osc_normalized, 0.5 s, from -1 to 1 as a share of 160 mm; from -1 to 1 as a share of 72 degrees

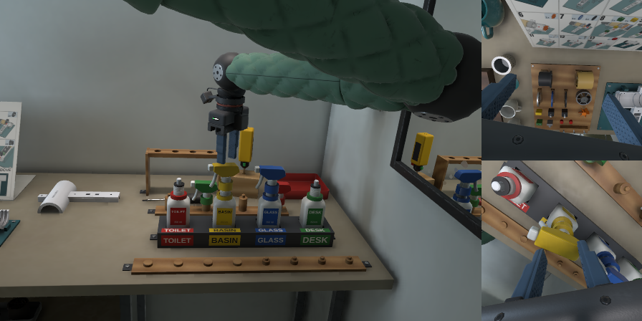R 691 -383 1035, 0 0 -100, 89 -46 0, 40. L 717 569 1107, 0 0 -100, 0 -100 0, 110. Base. Camera -257 -467 1383, 93 5 -35, 8 -99 7

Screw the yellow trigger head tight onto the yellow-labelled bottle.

[0.000, -0.001, -0.162, -0.001, 0.004, 0.594, 0.28, 0.000, 0.000, 0.000, 0.000, 0.000, 0.000, -1.00, 0.000, 0.000, 0.000]
